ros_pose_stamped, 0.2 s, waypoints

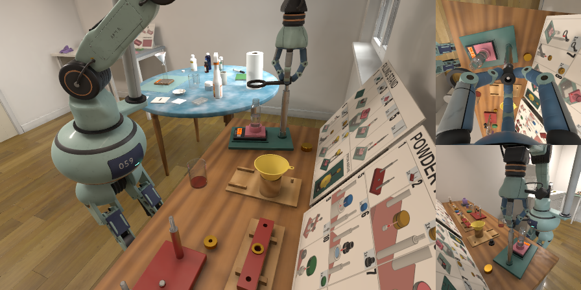R 515 340 227, -1 -1 -100, 97 -25 0, 19, tips 0 -19 146, 16 9 146, -14 8 146. Base. Camera 766 -400 463, -50 69 -53, 83 56 -6
pose: {position: {x: 0.5145, y: 0.3398, z: 0.2273}, orientation: {x: 0.790, y: 0.613, z: -0.007, w: 0.003}}
gripper: {position: 0.0194}
thumb: {thumb_x: 0.0000, thumb_y: -0.0186, thumb_z: 0.1459}
index: {index_x: 0.0157, index_y: 0.0090, index_z: 0.1458}
middle: {middle_x: -0.0143, middle_y: 0.0080, middle_z: 0.1465}
base: {forward: 0.0000, left: 0.0000, turn_left: 0.000}

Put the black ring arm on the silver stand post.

pose: {position: {x: 0.5136, y: 0.3403, z: 0.2223}, orientation: {x: 0.790, y: 0.613, z: -0.008, w: 0.003}}
gripper: {position: 0.0038}
thumb: {thumb_x: 0.0000, thumb_y: -0.0053, thumb_z: 0.1397}
index: {index_x: -0.0014, index_y: -0.0002, index_z: 0.1366}
middle: {middle_x: 0.0041, middle_y: -0.0030, middle_z: 0.1360}
